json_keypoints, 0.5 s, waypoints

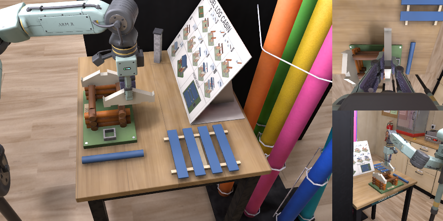R 533 299 156, 1 0 -100, 10 -99 0, 15. Base. Camera 569 -360 773, 8 68 -73, 100 -8 3
{"arm": {"points": [531.6, 299.4, 275.9, 531.1, 316.9, 155.9, 534.6, 282.0, 155.9]}, "base": [0.0, 0.0, 0.000]}

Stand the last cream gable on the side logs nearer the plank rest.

{"arm": {"points": [462.9, 302.8, 254.6, 461.9, 313.1, 134.6, 463.9, 293.0, 134.6]}, "base": [0.0, 0.1, 0.000]}
